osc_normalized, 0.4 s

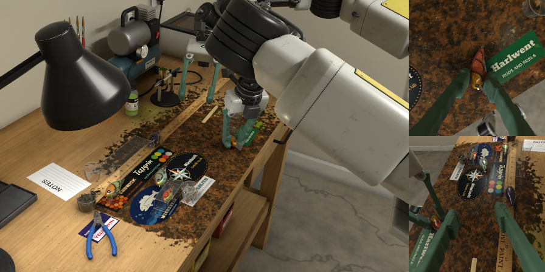R 679 -97 107, -24 78 -58, 96 30 -1, 58. L 549 -75 24, 16 -15 -98, -67 -74 1, 23. Camera 244 898 671, 31 -78 -54, -90 -42 9

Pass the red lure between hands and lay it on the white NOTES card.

[0.000, 0.000, 0.000, 0.000, 0.000, 0.000, 0.06, 0.000, 0.009, 0.098, 0.016, 0.021, -0.021, 0.72]
